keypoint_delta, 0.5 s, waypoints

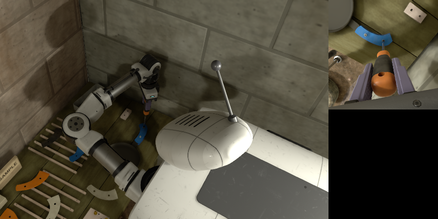R 18 1054 930, -1 100 0, -32 0 95, 30. Base. Camera 1237, 7 76 65, 100 -9 0

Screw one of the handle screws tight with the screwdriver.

R500502498459500514540501486 B500500500
